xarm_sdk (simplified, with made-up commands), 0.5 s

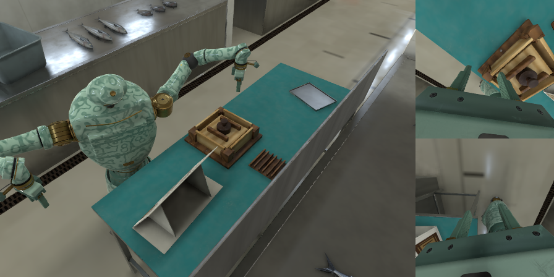R 401 -374 188, 0 0 -100, -77 -64 0, 60. L 101 696 230, 2 0 -100, 81 -59 1, 60. Base. Camera 1236 -25 1162, -64 30 -71, 42 91 0
right.set_servo_cartesian([400.6, -373.9, 188.5, -179.9, -0.3, -49.9])
right.set_gripper_position(463)
left.set_servo_cartesian([101.3, 696.1, 230.0, 179.2, -0.6, 53.8])
left.set_gripper_position(460)
base.move(0.0, 0.0, 0.0)

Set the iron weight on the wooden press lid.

finish()
